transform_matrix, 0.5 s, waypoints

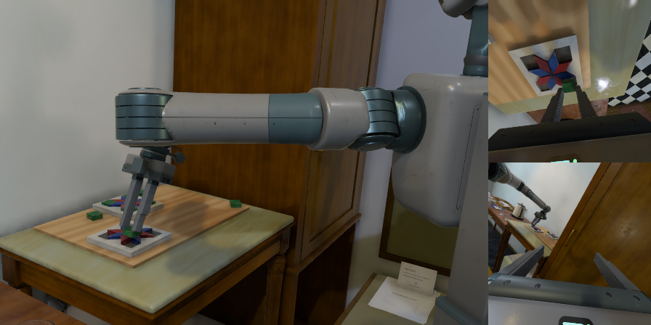R 457 -269 304, 35 93 -7, 88 -30 37, 128. L 364 669 73, -25 32 -91, -79 -61 1, 31. Base. Camera -722 767 509, 92 -32 -24, -31 -95 6
right matrix: -0.322 0.879 0.351 0.457 0.192 -0.302 0.934 -0.269 0.927 0.368 -0.071 0.304; gripper: 0.128
left matrix: 0.556 -0.792 -0.252 0.364 -0.725 -0.610 0.320 0.669 -0.407 0.005 -0.913 0.073; gripper: 0.031
base: 0.000 0.000 0.000

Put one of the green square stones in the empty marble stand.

right matrix: -0.323 0.879 0.351 0.457 0.191 -0.302 0.934 -0.269 0.927 0.369 -0.071 0.304
left matrix: 0.607 -0.745 -0.276 0.352 -0.682 -0.667 0.300 0.675 -0.408 0.006 -0.913 0.066; gripper: 0.000
